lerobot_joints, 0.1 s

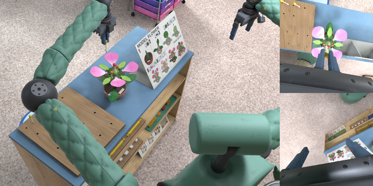R joints 37 102 -12 112 -70 110 -160, 493 -652 429, 0 0 -100, 0 100 0, 110. L joints 109 13 -92 75 107 -97 -102, 848 -99 384, 0 0 -100, 26 -97 0, 11. Torso joints 616. Camera -77 450 1293, 48 -42 -77, -60 -80 5
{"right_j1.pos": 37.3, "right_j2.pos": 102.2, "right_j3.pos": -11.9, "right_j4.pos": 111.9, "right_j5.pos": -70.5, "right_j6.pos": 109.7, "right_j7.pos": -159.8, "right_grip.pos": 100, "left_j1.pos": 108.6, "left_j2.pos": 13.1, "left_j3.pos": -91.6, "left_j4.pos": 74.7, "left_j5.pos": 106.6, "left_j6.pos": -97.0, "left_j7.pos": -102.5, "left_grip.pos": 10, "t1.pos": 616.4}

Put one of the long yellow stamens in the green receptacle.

{"right_j1.pos": 37.1, "right_j2.pos": 102.1, "right_j3.pos": -11.4, "right_j4.pos": 112.0, "right_j5.pos": -70.5, "right_j6.pos": 109.8, "right_j7.pos": -159.6, "right_grip.pos": 100, "left_j1.pos": 105.8, "left_j2.pos": 11.3, "left_j3.pos": -92.5, "left_j4.pos": 75.2, "left_j5.pos": 104.5, "left_j6.pos": -93.8, "left_j7.pos": -104.2, "left_grip.pos": 0, "t1.pos": 616.3}
